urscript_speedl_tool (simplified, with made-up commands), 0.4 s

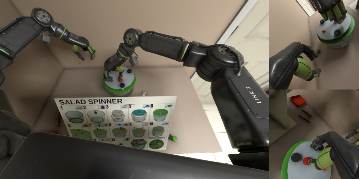R -102 403 345, 0 100 0, -98 0 -18, 29, tips 15 25 124, 24 69 125, 6 69 125, -10 40 66, -22 39 60. L -275 375 473, 0 100 0, -98 0 -22, 34, tips 15 -22 124, 24 -72 125, 6 -72 125, -10 -40 66, -22 -39 60. Base. Head 9 56. Camera 561, 0 83 56, 100 0 0

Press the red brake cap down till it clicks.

right: speedl(in_tool([0.003, -0.001, 0.037, 0.00, 0.00, 0.00]), a=5)
right: rq_move(177)
right: set_thumb([0.000, 0.000, 0.000])
right: set_index([0.000, 0.000, 0.000])
right: set_middle([0.000, 0.000, 0.000])
right: set_ring([0.000, 0.000, 0.000])
right: set_little([0.000, 0.000, 0.000])
left: speedl(in_tool([0.001, 0.000, -0.001, 0.00, 0.00, 0.00]), a=5)
left: rq_move(163)
left: set_thumb([0.000, 0.000, 0.000])
left: set_index([0.000, 0.000, 0.000])
left: set_middle([0.000, 0.000, 0.000])
left: set_ring([0.000, 0.000, 0.000])
left: set_little([0.000, 0.000, 0.000])
set_base([0.000, 0.000, 0.000])
set_head([0.00, 0.00])
